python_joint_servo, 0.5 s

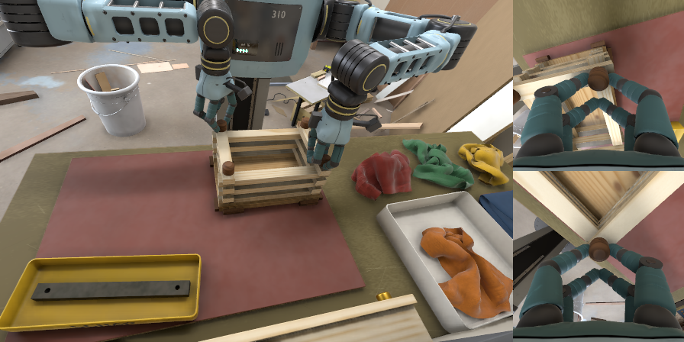R joints 99 52 -87 140 -79 92 -47, 298 -131 159, 1 0 -100, 72 -70 1, 18, tips 19 -16 131, 19 19 131, -19 7 127, -19 -5 127. L joints 100 34 -93 104 -81 91 57, 443 95 158, 0 1 -100, 97 -22 -1, 19, tips 19 18 130, 19 -18 131, -19 -5 127, -19 6 127. Torso joints 662. Base. Camera 790 -162 551, -62 20 -76, 17 98 12
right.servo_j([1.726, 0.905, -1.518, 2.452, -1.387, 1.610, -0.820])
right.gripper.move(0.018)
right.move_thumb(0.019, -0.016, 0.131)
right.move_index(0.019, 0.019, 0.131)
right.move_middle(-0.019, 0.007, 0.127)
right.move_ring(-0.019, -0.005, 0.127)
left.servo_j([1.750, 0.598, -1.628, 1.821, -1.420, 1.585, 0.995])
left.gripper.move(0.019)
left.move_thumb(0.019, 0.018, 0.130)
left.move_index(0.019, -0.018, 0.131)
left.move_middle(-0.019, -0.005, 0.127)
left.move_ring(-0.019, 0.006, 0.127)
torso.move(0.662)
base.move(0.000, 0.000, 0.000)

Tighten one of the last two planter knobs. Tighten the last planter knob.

right.servo_j([1.803, 0.811, -1.588, 2.434, -1.362, 1.553, 0.509])
right.gripper.move(0.004)
right.move_thumb(0.018, -0.001, 0.124)
right.move_index(0.019, -0.008, 0.119)
right.move_middle(-0.019, -0.004, 0.121)
right.move_ring(-0.019, 0.007, 0.121)
left.servo_j([1.714, 0.683, -1.582, 1.924, -1.452, 1.611, -0.244])
left.gripper.move(0.004)
left.move_thumb(0.019, 0.004, 0.124)
left.move_index(0.019, 0.007, 0.120)
left.move_middle(-0.019, 0.006, 0.121)
left.move_ring(-0.019, -0.006, 0.120)
